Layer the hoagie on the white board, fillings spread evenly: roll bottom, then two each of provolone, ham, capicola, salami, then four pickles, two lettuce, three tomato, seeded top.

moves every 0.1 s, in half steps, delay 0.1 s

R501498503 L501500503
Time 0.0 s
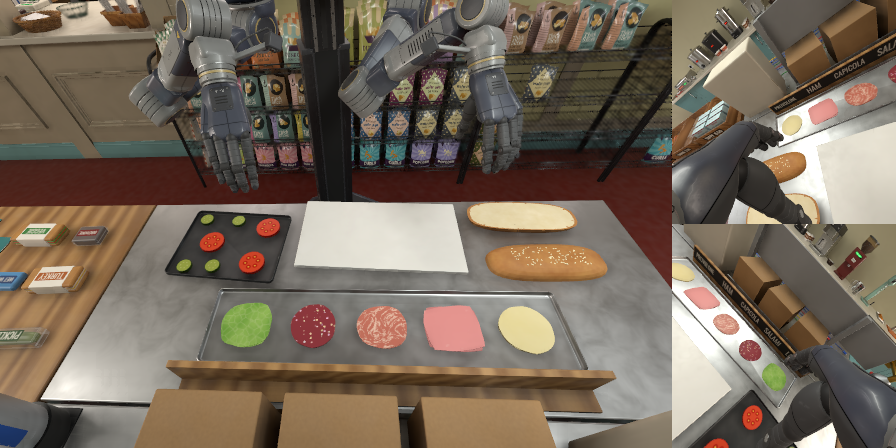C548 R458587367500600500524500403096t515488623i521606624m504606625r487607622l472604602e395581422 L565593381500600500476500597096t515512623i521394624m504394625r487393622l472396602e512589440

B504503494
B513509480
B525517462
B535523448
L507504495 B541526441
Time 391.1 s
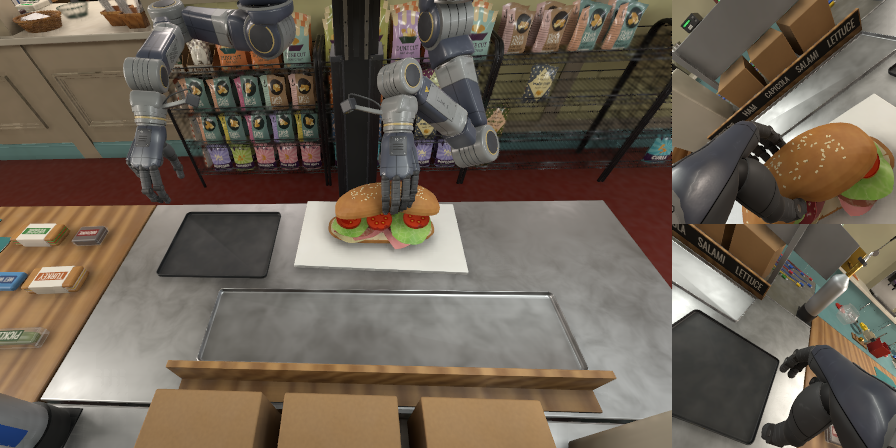C548 R399617388500600500489500401071t515504624i524589625m507589625r490540566l479539559e386560490 L523623379500600500503500600069t516495624i521410625m504412625r487416622l473415609e583620423

L494552503
L499534502
L502518501
L502508501i500501500m500501500
hold
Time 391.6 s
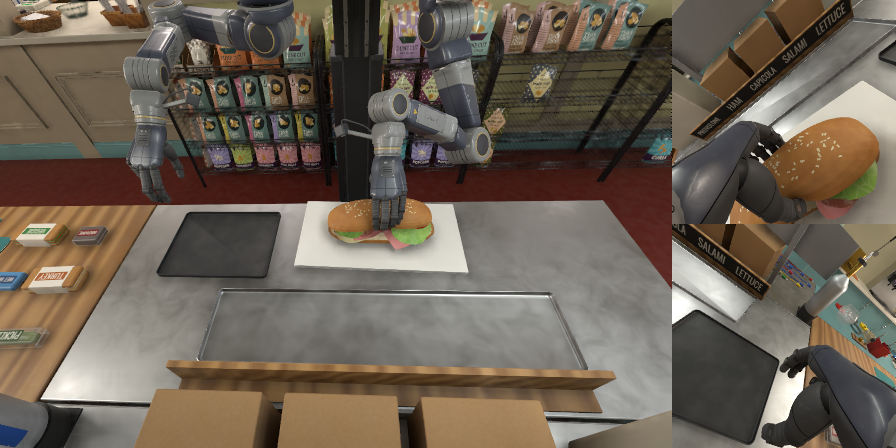C548 R399616388500600500489500401071t515504624i524589625m507589625r490540566l479539559e386560490 L520635380499600500503500600069t516495624i521410625m504412625r487416621l473415609e583626432

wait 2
Ll500501500
hold
Lt499504500i500496500m500495500r500495500l500494499
Lt499515498i500486498m500484498r500484499l500486496
Lt500519497i500479496m500480498r500478498l501482493
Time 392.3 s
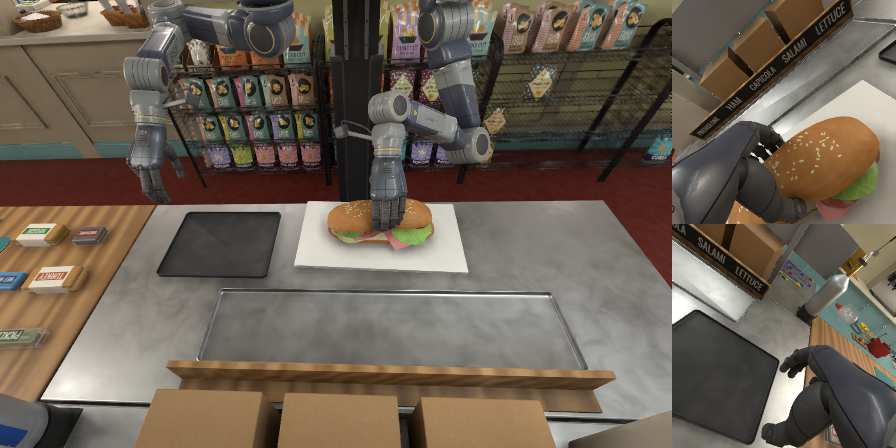C548 R399617388500600500489500401071t515504624i524589625m507589625r490540566l479539559e386560490 L520636380499600500503500600071t515496624i521410625m504411625r487415622l472414609e583626432

Lt500519495i500482495m500481496r500482497l500481490
Lm500488497r500486497l499487492
Lr500491498l499492495
hold
L502498504
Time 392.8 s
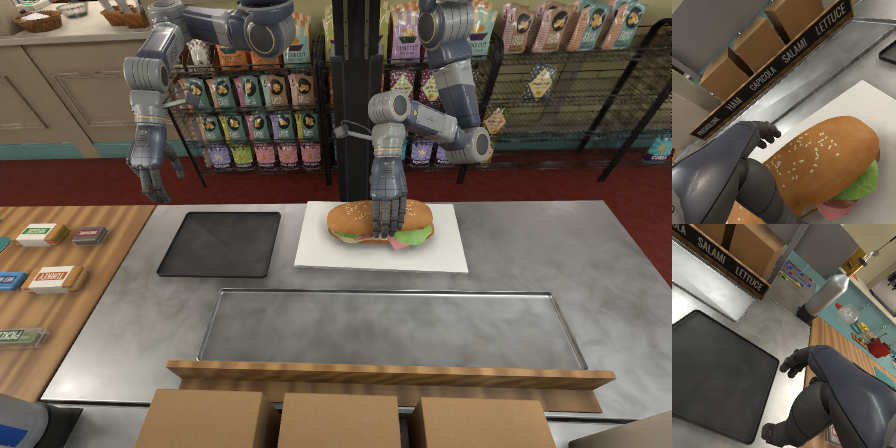C548 R399617388500600500489500401071t515504624i524589625m507589625r490540566l479539559e386560490 L520636380499600500503500600096t515519619i521387620m504387621r487387618l472389598e583626432

L503486502
L502472501
L500456500
L501442503
L506426506e493462440
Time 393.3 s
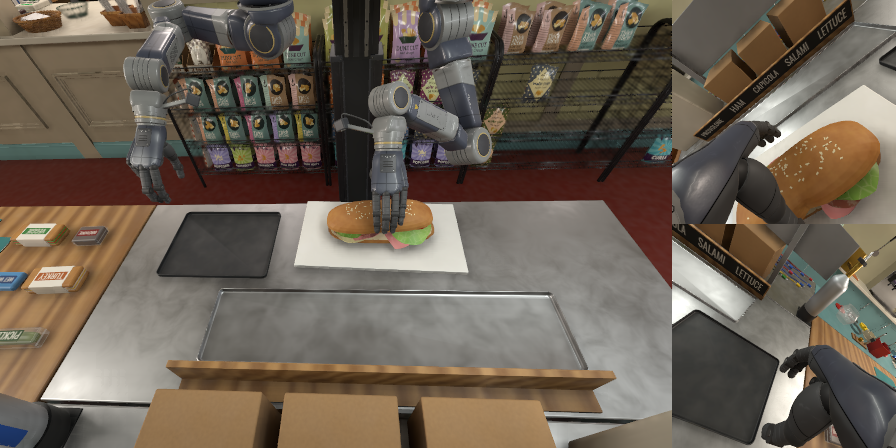C548 R399617388500600500489500401071t515504624i524589625m507589625r490540566l479539559e386560490 L520629380499600500503500600096t515519619i521387620m504386621r487386618l472389598e581623425

L512416507e502446429
L523422513e543416421
L533438519e574394432
L543448522500500500500e581396456
L558454531e580414489
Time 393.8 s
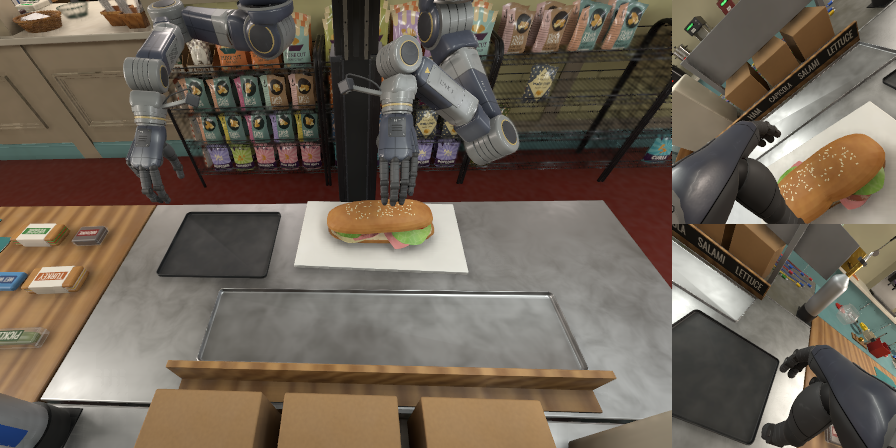C548 R399617388500600500489500401071t515504624i524589625m507589625r490540566l479539559e386560490 L524610382499600500503500600096t515520619i521387620m504386621r487386618l472389598e589605410

L575458541e589432517
L579470543e592446541
L573482542e587456557
L559490534e574464559
L543496525e555474553
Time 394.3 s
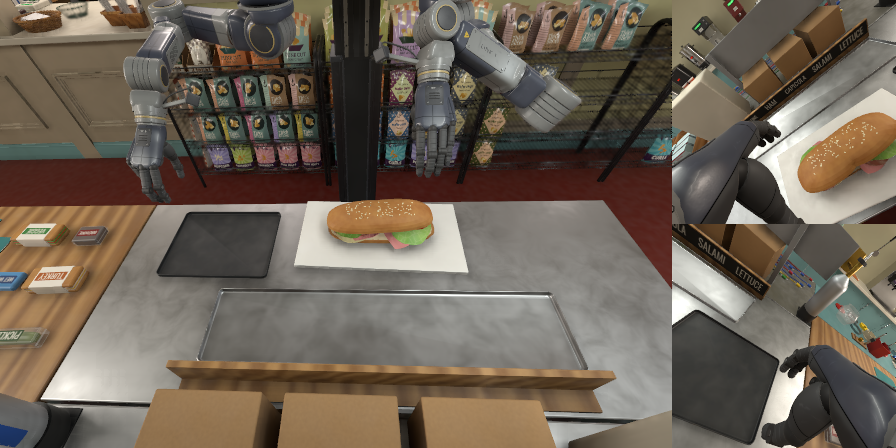C548 R399616388500600500489500401071t515504624i524589625m507589625r490540566l479539559e386560491 L544601393499600499503501600096t515520619i521387620m504386621r487386618l472389598e617585419

L524500514e531486534
hold
hold
hold
hold
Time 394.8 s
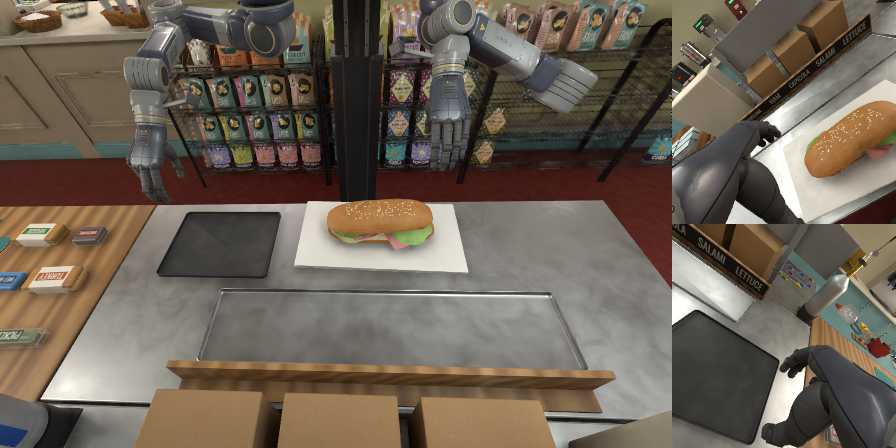C548 R399616388500600500489500401071t515504624i524589625m507589625r490540566l479539559e386560490 L549601395499600500503500600096t515520619i521387620m504386621r487386618l472389598e621584423

hold
hold
hold
hold
hold
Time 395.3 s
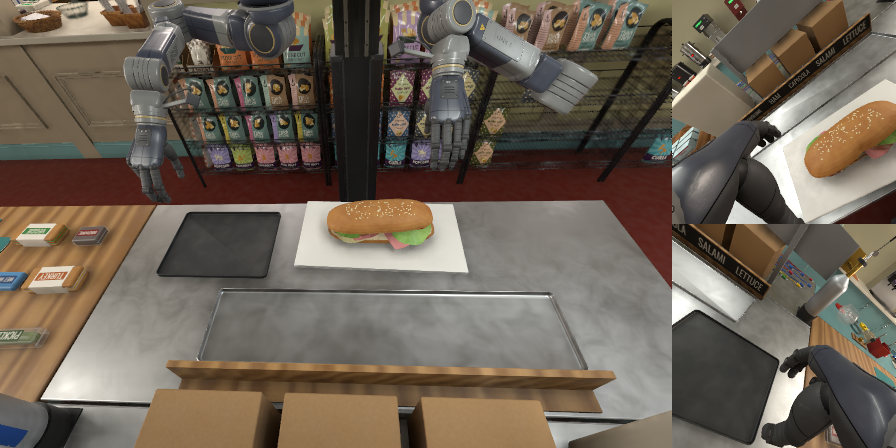C548 R399616388500600500489500401071t515504624i524589625m507589625r490540566l479539559e386560490 L549601395499600500503500600096t515520619i521387620m504386621r487386618l472389598e621584423

hold
hold
hold
hold
hold
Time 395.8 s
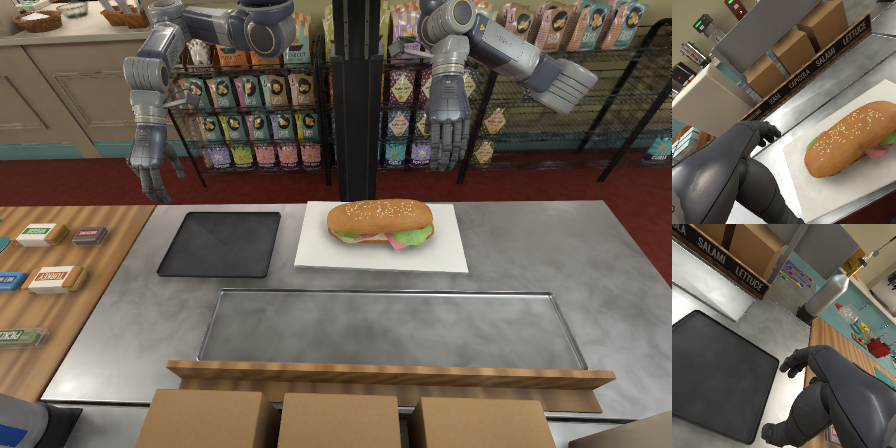C548 R399616388500600500489500401071t515504624i524589625m507589625r490540566l479539559e386560490 L549601395499600500503500600096t515520619i521387620m504386621r487386618l472389598e621584423

done
